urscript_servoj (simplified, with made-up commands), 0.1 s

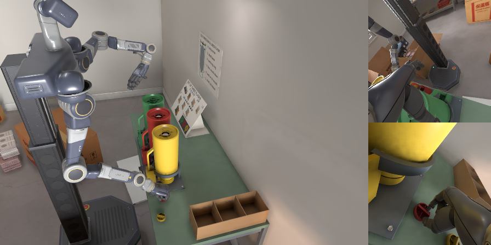R joints -27 -11 21 63 -27 -14 39, 388 -219 643, 7 -1 -100, 99 -12 7, 5, tips 15 32 124, 16 59 125, 6 44 69, -9 40 61, -21 39 56. L joints 59 92 -102 68 120 -107 -130, 402 376 1050, -4 7 -100, 77 64 1, 96, tips 15 36 106, 21 -130 107, 4 -131 108, -13 -131 105, -31 -125 84. Torso joints 680. Base. Camera 177 -1103 1779, 28 77 -57, 94 -33 2
right: servoj([-0.4745, -0.1924, 0.3581, 1.0945, -0.4636, -0.2450, 0.6800])
right: rq_move(241)
right: set_thumb([0.015, 0.032, 0.124])
right: set_index([0.016, 0.059, 0.125])
right: set_middle([0.006, 0.044, 0.069])
right: set_ring([-0.009, 0.040, 0.061])
right: set_little([-0.021, 0.039, 0.056])
left: servoj([1.0374, 1.6066, -1.7861, 1.1788, 2.1027, -1.8715, -2.2663])
left: rq_move(0)
left: set_thumb([0.015, 0.036, 0.106])
left: set_index([0.021, -0.130, 0.107])
left: set_middle([0.004, -0.131, 0.108])
left: set_ring([-0.013, -0.131, 0.105])
left: set_little([-0.031, -0.125, 0.084])
set_torso([0.680])
set_base([0.000, 0.000, 0.0000])

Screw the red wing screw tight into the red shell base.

right: rq_move(234)
right: set_thumb([0.015, 0.030, 0.124])
right: set_index([0.015, 0.062, 0.125])
right: set_middle([0.006, 0.044, 0.071])
right: set_ring([-0.009, 0.040, 0.063])
right: set_little([-0.021, 0.039, 0.058])
left: set_middle([0.004, -0.131, 0.107])
left: set_ring([-0.012, -0.130, 0.105])
